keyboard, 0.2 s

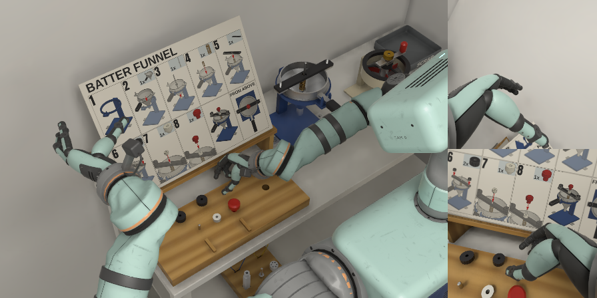R -21 1127 879, -53 82 -22, -38 0 93, 23, tips 13 14 105, 13 64 106, 5 36 62. L -214 679 645, 0 5 100, 99 -14 0, 81, tips 13 10 103, 18 -89 104, 3 -89 105. Base. Camera 1230, -1 75 66, 100 1 0

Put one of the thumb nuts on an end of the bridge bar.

R> a15 f20 s9
